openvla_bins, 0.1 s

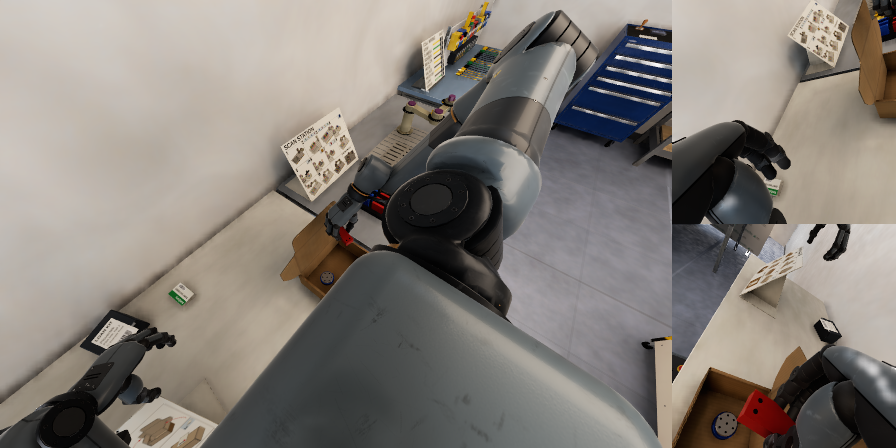R 20 28 715, 0 57 82, -84 45 -31, 19, tips 16 26 123, 25 64 125, 6 60 124, -13 56 121. L -344 278 436, 0 57 82, 18 81 -56, 66, tips 17 -6 124, 27 -88 125, 6 -89 125, -16 -88 121. Base. Head -51 55. Camera 874, 0 -57 -82

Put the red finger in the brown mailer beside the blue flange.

128 139 144 128 128 128 11 128 128 128 128 128 128 128 128 128 128 128 128 128 128 128 128 128 128 175 128 128 128 128 128 128 128 128 128 128 128 128 128 128 128 128 128
